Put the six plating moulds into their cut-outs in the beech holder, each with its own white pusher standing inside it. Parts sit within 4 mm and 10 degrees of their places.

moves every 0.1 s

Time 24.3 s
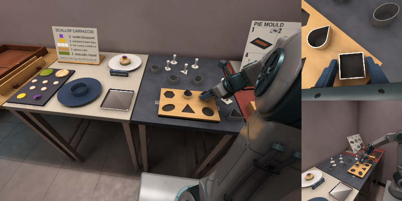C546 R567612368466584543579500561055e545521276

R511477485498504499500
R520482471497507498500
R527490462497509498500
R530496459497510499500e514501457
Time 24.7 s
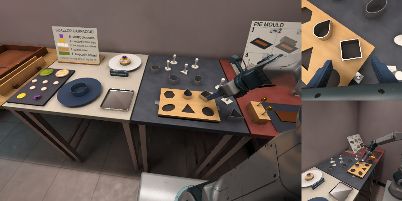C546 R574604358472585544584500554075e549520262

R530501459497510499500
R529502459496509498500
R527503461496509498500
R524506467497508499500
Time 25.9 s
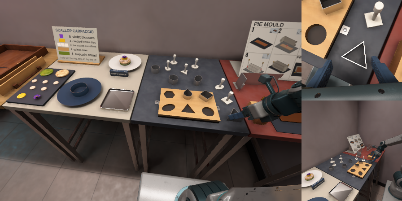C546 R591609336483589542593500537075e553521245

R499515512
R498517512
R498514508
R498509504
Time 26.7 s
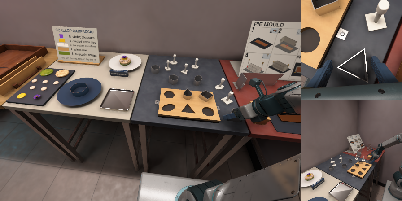C546 R590617340483589542593500537075e552520256

R500500500500500500460
R500500500500500500460
R500500500500500500460
R500500500500500500490
R500498500500500500490
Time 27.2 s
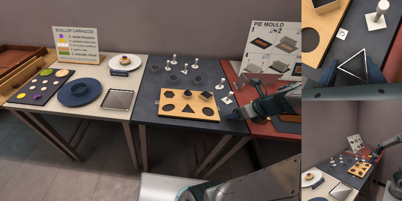C546 R590617340483589542593500536051e552520256

R497486500500500500490
R492473501
R476469503500499500500
R459475507
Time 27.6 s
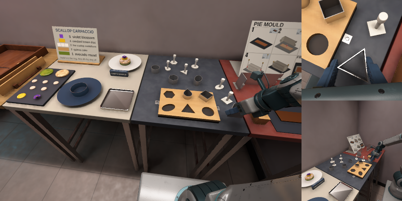C546 R585608341483589542593500537051e552521247

R447486509
R443494510
R442499510
R443500509
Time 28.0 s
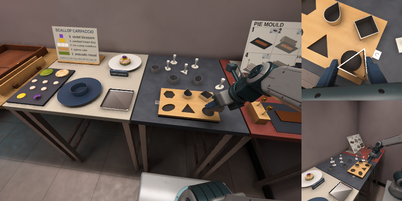C546 R566604344483589542593500537051e551522240

R445503508500499500500
R450506508
R463511506
R478513504501499501500
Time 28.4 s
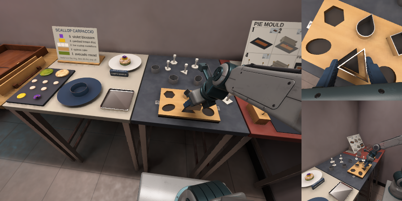C546 R543607348483589541593500538051e549522241

R491509502
R498504500
hold
hold
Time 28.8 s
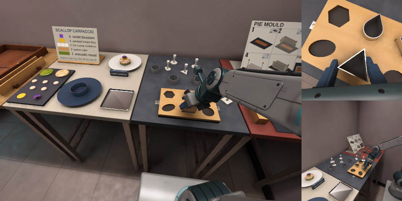C546 R540609348482589542592500538051e549522242

R500502500
R500504500
R500505500
R500505500
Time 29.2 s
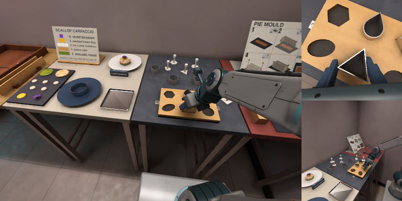C546 R540610348482589542592500538051e549522243

R500507500
R500509500
hold
R500502500
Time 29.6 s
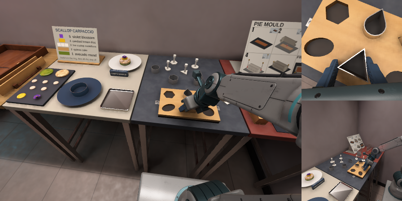C546 R540614348482589542592500538051e549521245

hold
R500500500499500500500
hold
hold
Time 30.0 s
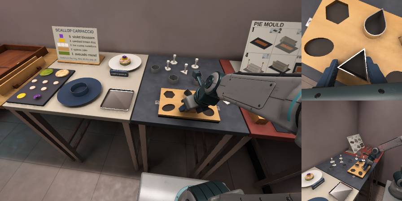C546 R540614348482589541592500538051e549521245

R500500500500500500510
hold
hold
hold
R500498500
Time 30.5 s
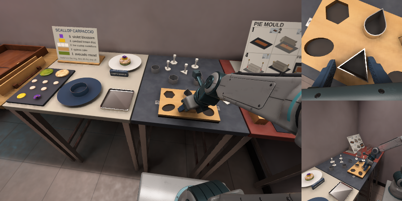C546 R540614348482589541592500538061e549521245

R501487501500502500500
R503475506501504500500
R510475520501510501500
R518484536501516501500
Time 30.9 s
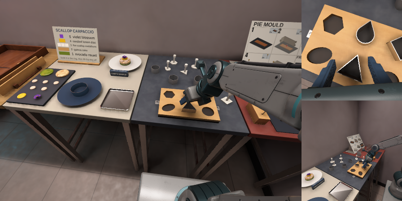C546 R543605354486589544596501529061e548521244

R522493546501520500500
R523497547502520500500
R524499546502520500500
R525500546502520500500
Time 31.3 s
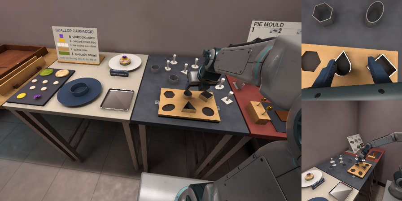C546 R552604373499588547600501501061e544520261

R524500546503520499500
R523500546503521499500
R523503545502520499500
R522506542502519499500
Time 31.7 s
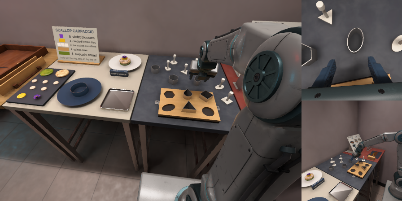C546 R562605391513587548596500472061e543522279

R517510532502514499500
R510511521502509499500
R506507510501505500500
hold
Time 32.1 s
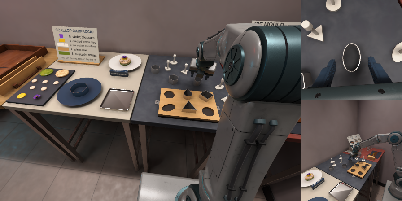C546 R566609399520586547592500461061e542525290

hold
hold
R501509505
R504517510
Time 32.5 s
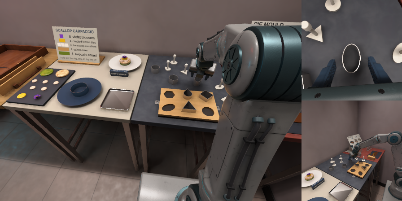C546 R566611400520586547592500461061e542525292

R504519511
R504513508
R502508504
R501506503
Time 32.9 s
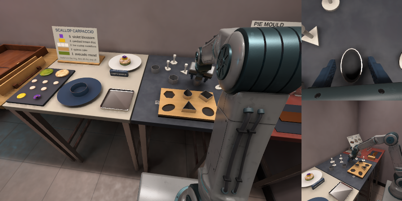C546 R568616403520586547592501461061e542527297

hold
hold
R501500500
R500500500500500500460
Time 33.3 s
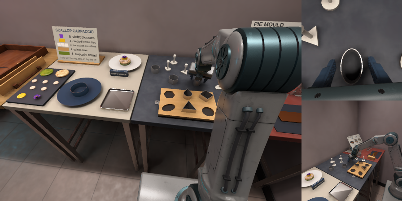C546 R568617404520586547592500461060e542527298

R500500500500500500460
R500500500500500500460
R501500500500500500490
R500492499500502500490
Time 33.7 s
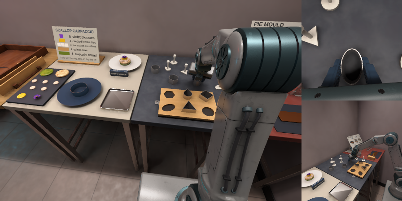C546 R568617403520586547592500461039e542527298

R499478498500504500490
R492467491500507500500
R483464479500511500500
R473471468500513500500
